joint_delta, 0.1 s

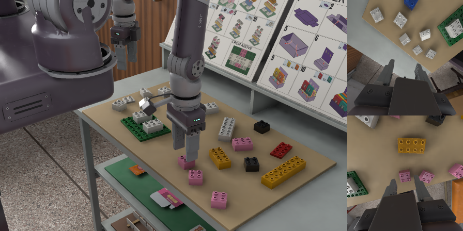R joints -7 44 45 100 0 -9 15, 322 -157 56, 0 0 -100, -14 -99 0, 48. L joints 11 40 37 87 0 16 -71, 429 259 121, 0 0 -100, -88 -48 0, 57. Torso joints 829. Base. Camera -222 -811 639, 53 68 -50, 79 -62 -1

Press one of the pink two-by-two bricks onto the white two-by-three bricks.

R501520501483501495498500 B500500500
